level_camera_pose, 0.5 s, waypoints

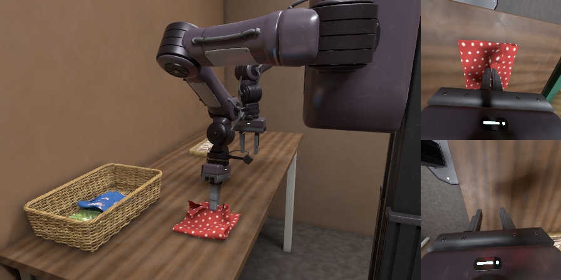R 133 358 1058, 0 100 0, -92 0 39, 39. L -1 433 787, -12 95 -29, -37 -32 -87, 2. Base. Camera 489, -1 29 96, 100 3 0
R533589515500600500408500539039 L500608447488595471463468413002 B500500500

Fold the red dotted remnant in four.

L501615450488595472463470412003
